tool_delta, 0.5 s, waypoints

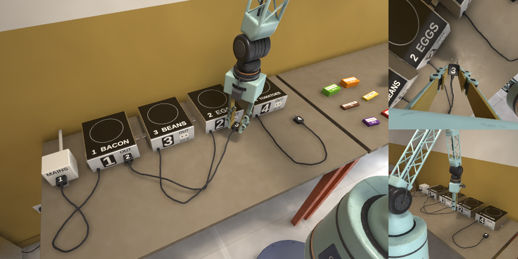R 163 675 668, -2 100 -1, 82 1 -58, 34. Base. Camera 798, -1 72 69, 100 2 0

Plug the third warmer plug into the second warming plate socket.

R559508537498502420466 B500500500
